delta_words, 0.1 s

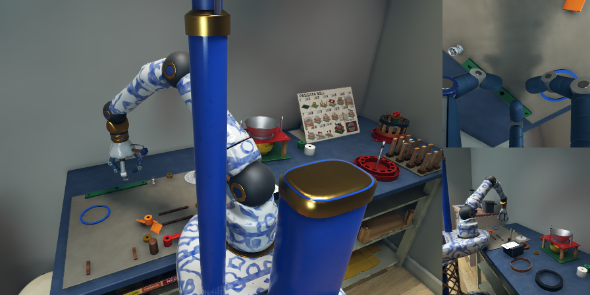R -350 563 844, 0 100 0, -74 0 -68, 31, tips 0 -28 133, 19 11 132, -19 11 131. Base. Camera 686, 0 47 88, 100 0 0

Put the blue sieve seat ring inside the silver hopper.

R left 38 down 14 near 31 tipaway 0 open 3t500503500i503502501m497502501 B500500500
